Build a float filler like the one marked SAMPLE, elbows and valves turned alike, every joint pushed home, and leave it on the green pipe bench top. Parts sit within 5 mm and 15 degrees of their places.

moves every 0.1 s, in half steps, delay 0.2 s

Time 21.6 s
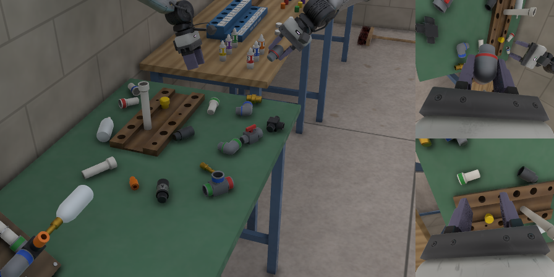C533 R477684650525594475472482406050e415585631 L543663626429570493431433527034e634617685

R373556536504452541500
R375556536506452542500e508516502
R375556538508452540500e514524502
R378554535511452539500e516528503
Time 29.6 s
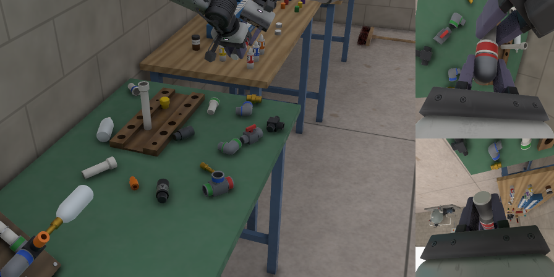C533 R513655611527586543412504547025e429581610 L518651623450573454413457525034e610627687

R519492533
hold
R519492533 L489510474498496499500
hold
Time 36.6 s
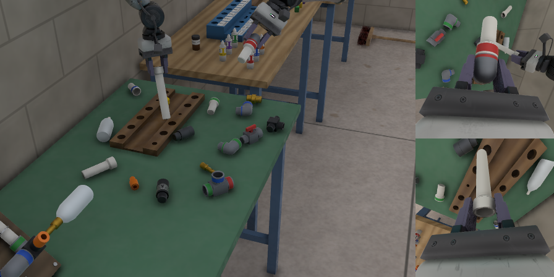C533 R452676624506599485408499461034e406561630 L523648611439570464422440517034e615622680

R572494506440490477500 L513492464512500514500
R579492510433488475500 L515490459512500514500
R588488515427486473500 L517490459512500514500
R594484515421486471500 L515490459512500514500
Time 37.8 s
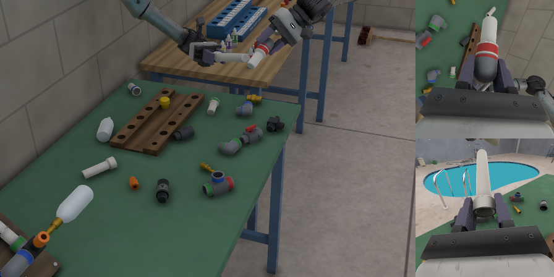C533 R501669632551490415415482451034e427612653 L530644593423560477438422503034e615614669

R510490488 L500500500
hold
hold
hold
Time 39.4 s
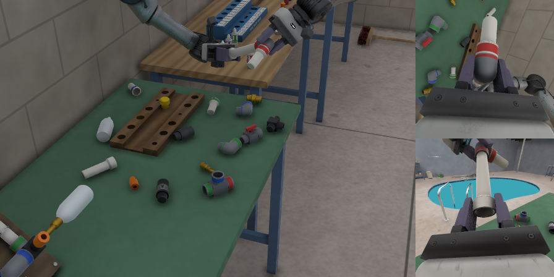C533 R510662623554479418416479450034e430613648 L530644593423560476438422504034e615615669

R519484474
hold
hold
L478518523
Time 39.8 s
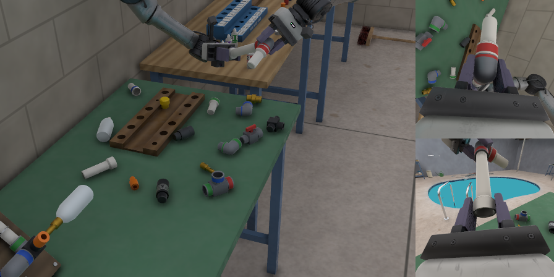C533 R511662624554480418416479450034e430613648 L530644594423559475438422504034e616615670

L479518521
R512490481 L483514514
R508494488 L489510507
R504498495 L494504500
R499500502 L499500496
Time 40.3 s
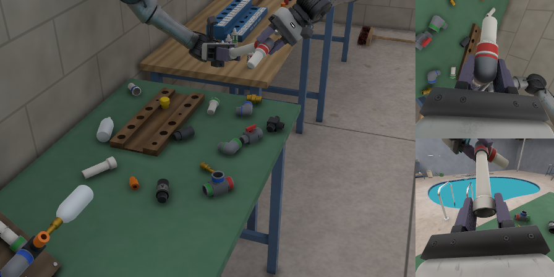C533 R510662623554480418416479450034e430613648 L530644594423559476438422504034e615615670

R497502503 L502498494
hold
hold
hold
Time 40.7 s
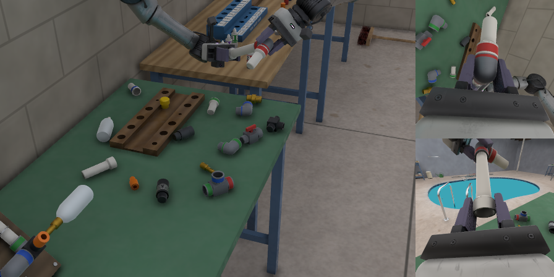C533 R510662623554479418416480450034e430613649 L530644593423560477438422504034e615615669

R498502506498498499519
hold
hold
R496502505499500502500
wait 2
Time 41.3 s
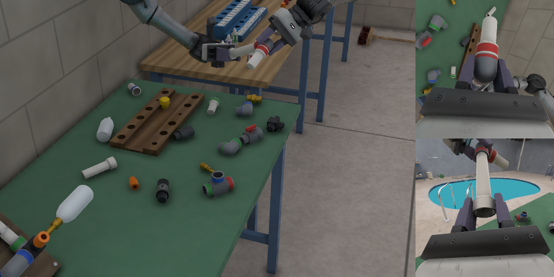C533 R511662623554479418416480450036e431613648 L530644593423560477438422504034e615615669

hold
hold
R499502504
R492504512 L500500500
R483506526
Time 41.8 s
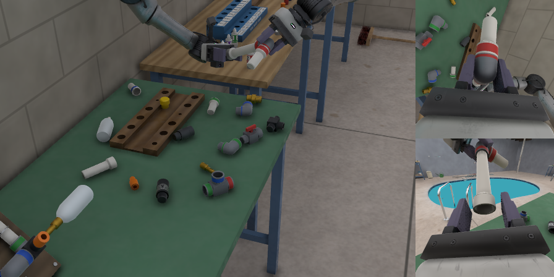C533 R510663624554479419416479450053e430613649 L530644593423560477438422504034e615614669

R473510538502502501500
R462522542512508502500
R449536541526518504500
R440548531544530507496 L501500498
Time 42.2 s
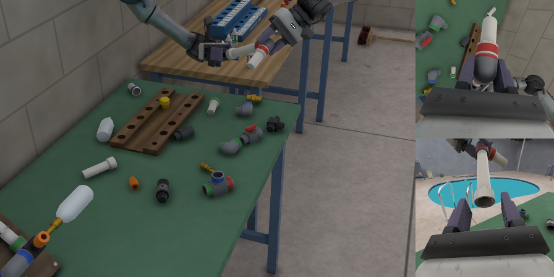C533 R507664628554479418416479450053e429613651 L530644593423560477438422504034e615614669

R435558521559542506500 L502500494
R434566511568550505500e482488524 L502502488497498501500
R436568503570554499500e486490512 L503502484496498501500
R442566492567556494500 L505504478496498501500
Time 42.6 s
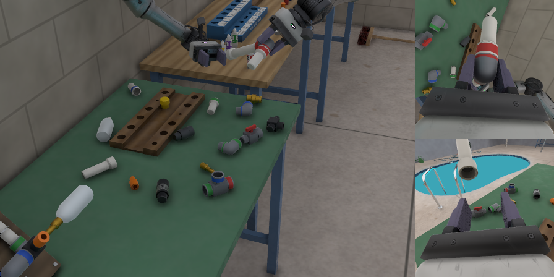C533 R495673635537506407408488463053e425612658 L530644592423560477438422504034e615614668

R448564484566556491500 L506504473494498500500
R456562474563558486500 L506506466492496500500
R462560467560562483500 L508506463491496501500
R470560457557564480500 L508506461491496501500
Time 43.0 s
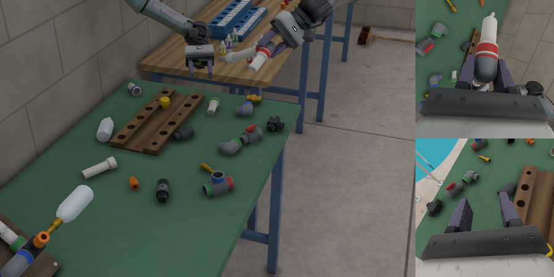C533 R483687634502550413400501498049e423610660 L531645588423559474438422506034e613614667

R476558450555564478500e510498461 L509506463491496501500
R483556442552566474500e515500452 L506506468492498500500
R487552435548566473500 L504504474494498500500
R495544442541558477500 L504504480496498501500
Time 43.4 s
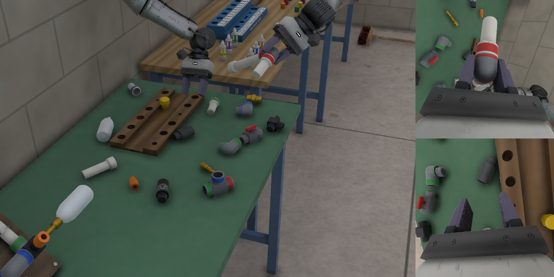C533 R477699626479581445410506543049e424609655 L533646581424556468438422509034e610613665

R499530456531542482500 L504504487496498501500
R500518473520526490500 L502502494
hold
hold
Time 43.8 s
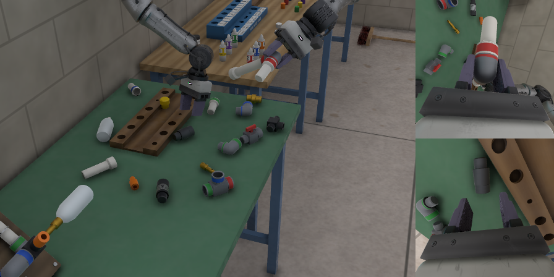C533 R475708614478595479435502576049e428611647 L534647576424555465438422511034e608612663

R501502503500500500500
hold
R500500500
R498508499
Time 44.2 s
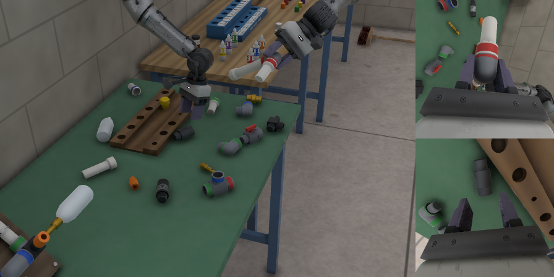C533 R475709612479597484439500579049e429611646 L534647576424555465438422512034e608612663

R496524499
R497540497
R497550495501502498500
R495550494
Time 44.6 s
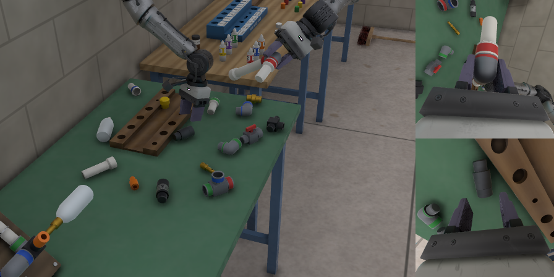C533 R475711612479597484439500579049e430612647 L534647576424555465438422512034e608612663

R495542496
R497532497
R499526497
R501518498498500499460e512506495
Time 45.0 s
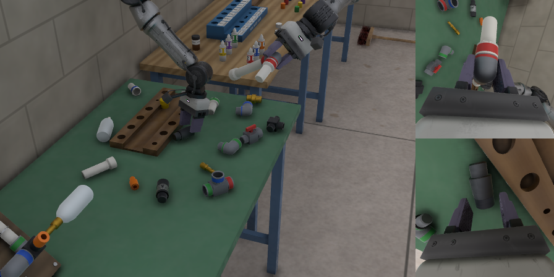C533 R474721611480597485440500580049e436617648 L534647576424555465438422512034e608612663

R498510499499500502460
R498504499499500502460
R500500500500500500500
R502500501501500498460
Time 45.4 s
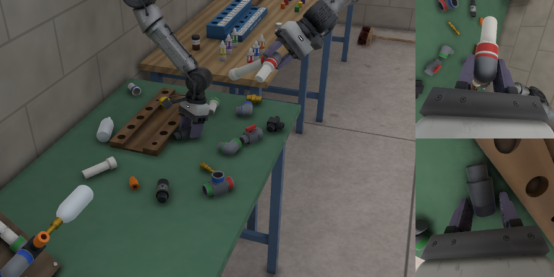C533 R474725611479597484440500580049e439619647 L534647576424555465438422512034e608612663

R500500500500500500465
hold
hold
hold
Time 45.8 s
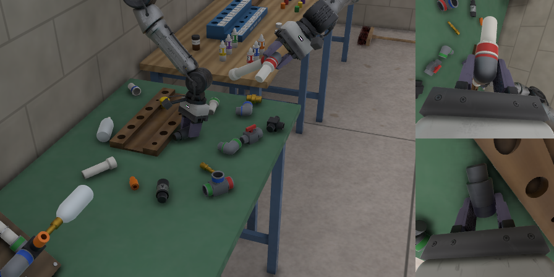C533 R474725611480597484440500580035e439619647 L534647576424555465438422512034e608612663

hold
R500488500 L499498502
R500476500 L499498504499502497500
R498456499 L496498507497504497500
R500442500497496501500 L495498509495504496500
R509440505491484510500 L494498513495504496500
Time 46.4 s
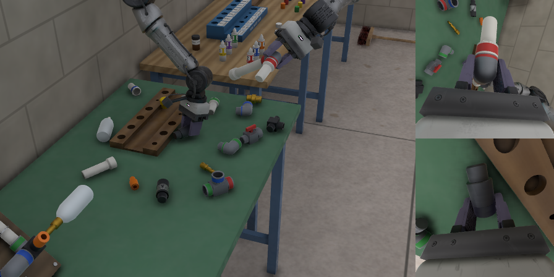C533 R474723611480597484440500580035e437618647 L534647576424555465438423512034e608612663

R519446512483470520500 L496498513495504496500
R535456522475452532500 L496498513495506496500
R544458526468438540500e518516508 L496500513495506494500
R550462528463432543500e527522506 L493498515495506494500
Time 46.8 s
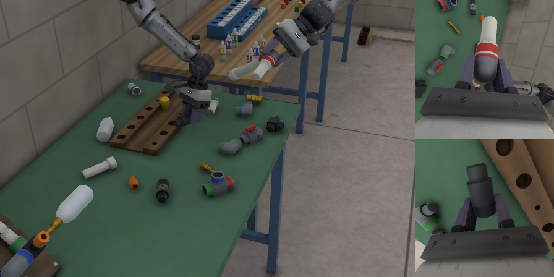C533 R476712612476594476432501573035e431614648 L532647579425556465436425517034e609613664

R552460529463432545500e529524509 L496496513495504496500
R554460529463432545500e531524510 L496496511495504496500
R556458528463432543500 L496498511495504496500
R556458528463432543500 L496498507497504497500
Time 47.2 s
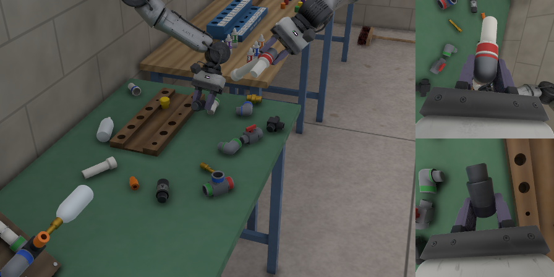C533 R485704618469576442407489536035e436618649 L531647581426558466434428522034e611613665

R556458528466434542500 L496500505
R552458514473448533500 L499498504498502499500
R543460497481466521500
R529468486489482509500 L501498498500500500500
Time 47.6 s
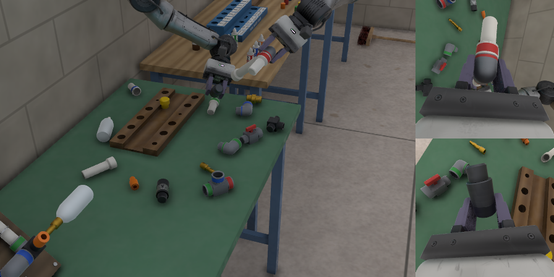C533 R497695624485550415407464495035e441621651 L531646583426558466433430525034e611613666

R517478485e503496482 L501500498
R507488490
hold
hold
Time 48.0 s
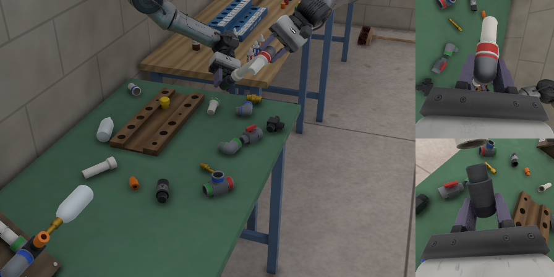C533 R503689623495541409413454484035e442621648 L531646583426558466433430526034e612613666

hold
hold
hold
R501494496
R503490490
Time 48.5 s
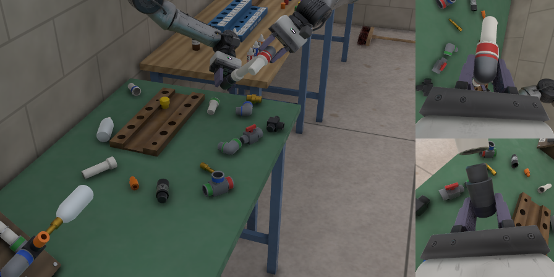C533 R504688622495541409412454484035e443621647 L531646583426558466433430526034e611613666

R507484485
R509484484
R511482485
R511484487
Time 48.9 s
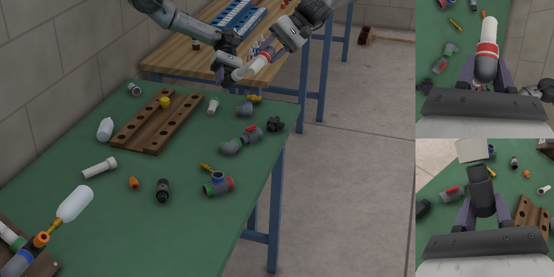C533 R505686620495541409412454484035e442620646 L531646583426558466433430526034e611613666

R507488492
hold
hold
hold
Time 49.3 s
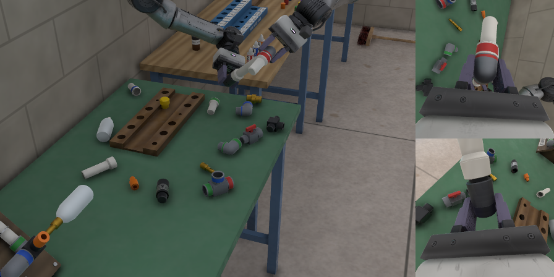C533 R506684618495541409412454484035e442620645 L531646583426558466433430526034e611613666

R504496495 L497502503
R505492491 L493508508
R507488490 L493510510
R511484487 L489514513
R514480481496500499500 L486520517
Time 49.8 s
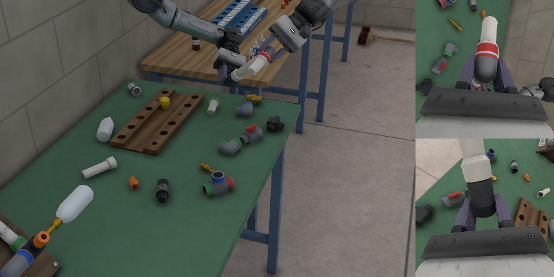C533 R507684618495541409413454484035e442620644 L530647584426558466433430526034e611613666

R515478478 L484524518
L481524519
L481526519
hold
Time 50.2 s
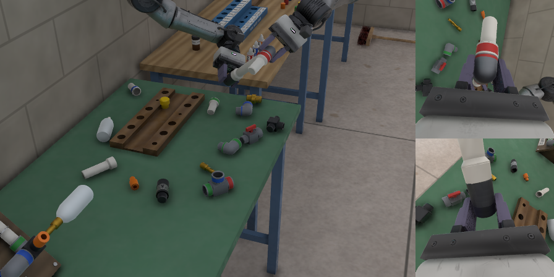C533 R507683618494543410413454484035e442619644 L531646584426558466433430526034e612614667

hold
hold
R512486483 L485518514e497502501
R508494488 L491512508
R504500493 L496506501
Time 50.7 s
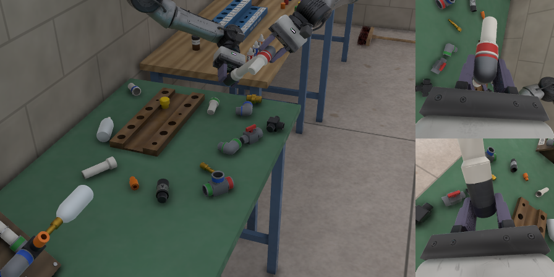C533 R506683618494543410413453483035e442619644 L531646584426558465433430526034e612614667

R498504499 L499500496
R497502503 L501496496
R497502503
hold
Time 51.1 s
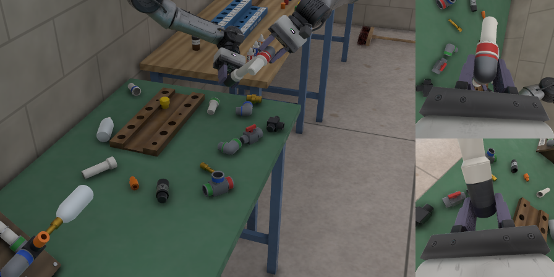C533 R507684618495541409413454484035e442620645 L530647584426558466433430526034e612613666

hold
R497502503498500499518
hold
hold
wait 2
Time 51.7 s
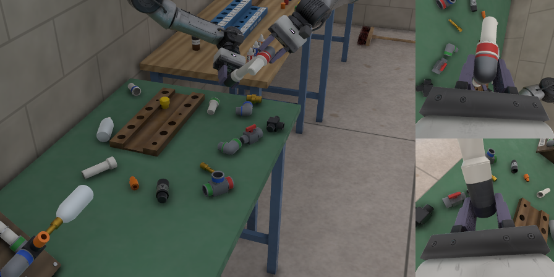C533 R507684618495541409412454484035e442620645 L530647584426558466433431526034e612613666

hold
R499500502
R501496511
R500492521
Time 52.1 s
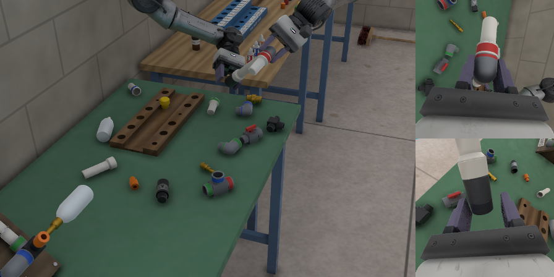C533 R506684618495540409412454484053e442620645 L531646583427559466432431526034e612613665

R499484535502500501500e496500505
R494480546504498499500
R472478554513494498500
R444482558525492495506
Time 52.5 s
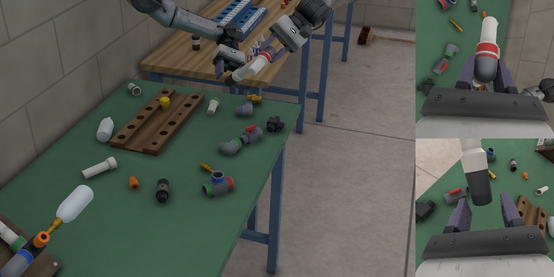C533 R506682623495541409412454484053e442620646 L531646583427559466432431526034e612613665

R411492558538490493500
R392506556547490490500e405410483 L498498499
R381524559554494488500e413404477
R383538558554500488500e431410480
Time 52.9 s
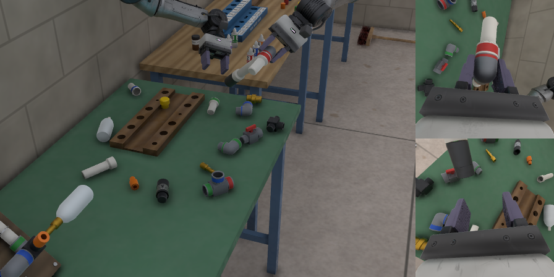C533 R493679635502559419412463470059e430612647 L531646583427559466432431526034e612613665

R387554559554504490500e448426486
R392564556553508491500
R397574554550514493500
R407576548546516493500
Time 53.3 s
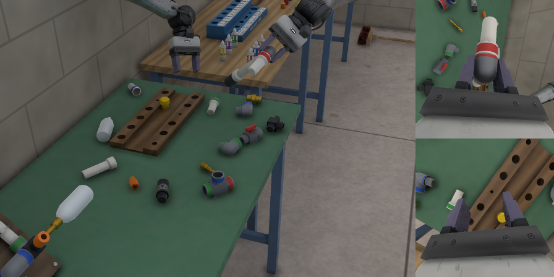C533 R469688647508584447410484460059e415594643 L531646583427559466432431526034e612612665

R429564539535514494500
R452544525524510497500
R477522512
R493508502504500499500
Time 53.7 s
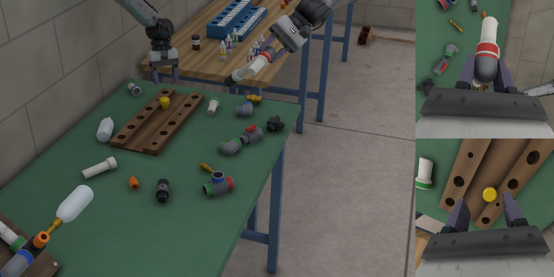C533 R452702656508596472406498467059e411589643 L531646583427559466432431526034e612613665

hold
hold
R503516497
R504534495
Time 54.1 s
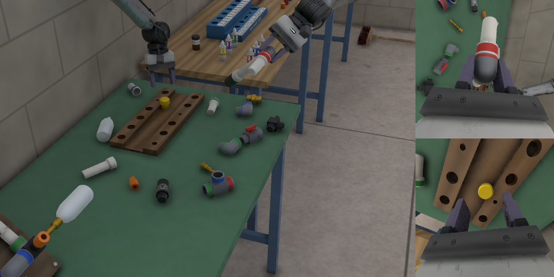C533 R450704657508597476405500468059e411589644 L531646583427559466432431526034e612613665

R504546493
R502550492e523536505
R500546494e524532503
R502538494
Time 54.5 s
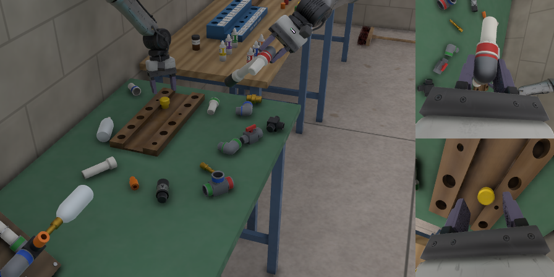C533 R451711656508597475405500468059e413594645 L531646583427559466432431526034e612613665

R501528498
R501522498500502500460
R501512498500502500460
R499506497500500500460
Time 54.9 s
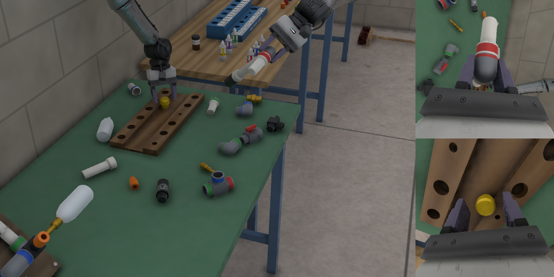C533 R451718655508597475405500468059e418599646 L531646583427559466432431526034e612612665

R499502497500500500460
R500500500500500500460
R502500501500500500465
R500500500
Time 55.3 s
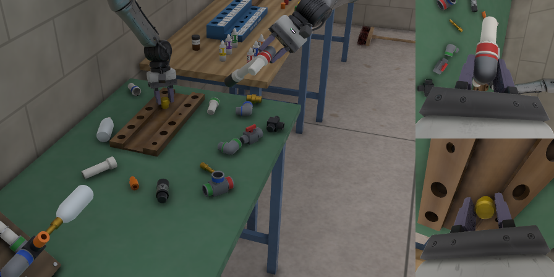C533 R451719655508597475405500468034e419601647 L531646583427559466432431526034e612612665

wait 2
R500490500 L499496502
R500476500 L499494504503500505500
R498458499 L497492503505500506500
R501446498497498501500 L496488505506500508500
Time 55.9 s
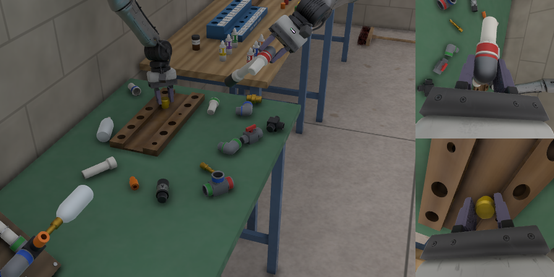C533 R451719655508597475405500468033e418600647 L531646583427559466432431526034e612612665

R506440495485492502500 L494484506508500509500
R513440492469484505500 L495484509507500511500
R524442489451472510500e494500513 L493482510508500513500
R533442483435464513500e504518520 L492478512510500514500
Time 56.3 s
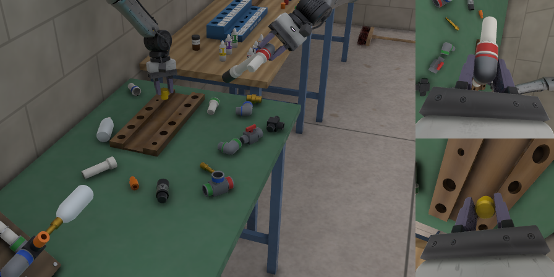C533 R452709655508596472406498466033e414594645 L530645584425557467435428525034e612613666

R540438481425460512500 L491474514510502516500
R539436483422458513500 L491472516512502516500
R538436485422458513500 L491474516511500518500
R542434486422458513500 L489474513511500518500
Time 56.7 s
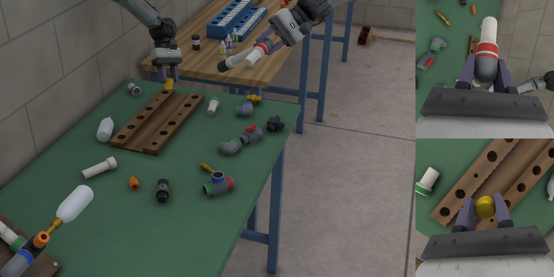C533 R457696652512578438417474451033e413596649 L528640587420552470441422521034e613614667

R543434488422458513500 L491476514510500516500
R543434490422458515500 L492476512510500514500
R543434490420458515500e521524498 L495478509508500513500
R544434495421458513500 L493482508508502513500
